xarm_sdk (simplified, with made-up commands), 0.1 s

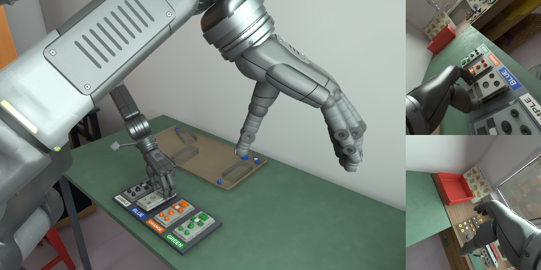R 580 -179 472, 0 0 -100, 100 0 0, 96, tips 15 -12 123, 21 106 124, 4 106 125, -13 107 122, -28 104 102. L 256 286 42, 5 -8 -100, -80 60 -9, 46, tips 16 -16 125, 23 -77 126, 6 -77 125, -10 -43 56, -22 -41 51. Base. Camera 529 -522 661, -14 88 -45, 99 14 -3
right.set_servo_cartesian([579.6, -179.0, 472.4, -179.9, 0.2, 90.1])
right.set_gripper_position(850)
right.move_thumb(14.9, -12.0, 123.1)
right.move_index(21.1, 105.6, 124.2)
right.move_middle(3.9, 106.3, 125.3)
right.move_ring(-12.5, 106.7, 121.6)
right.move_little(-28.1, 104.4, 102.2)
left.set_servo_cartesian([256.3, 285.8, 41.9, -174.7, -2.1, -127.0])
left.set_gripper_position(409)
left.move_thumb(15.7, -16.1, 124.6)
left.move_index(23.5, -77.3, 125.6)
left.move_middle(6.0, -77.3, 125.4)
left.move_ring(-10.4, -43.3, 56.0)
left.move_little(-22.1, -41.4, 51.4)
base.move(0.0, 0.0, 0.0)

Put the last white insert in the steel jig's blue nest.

right.set_servo_cartesian([579.6, -179.1, 472.4, -179.8, 0.2, 90.1])
left.set_servo_cartesian([256.5, 286.1, 41.0, -174.7, -2.1, -127.0])
left.set_gripper_position(280)
left.move_thumb(16.9, -32.0, 122.4)
left.move_index(22.9, -70.1, 124.7)
left.move_middle(5.7, -69.5, 123.6)
left.move_ring(-10.5, -43.5, 55.6)
left.move_little(-21.8, -41.3, 51.4)
base.move(-0.2, 0.0, 0.0)
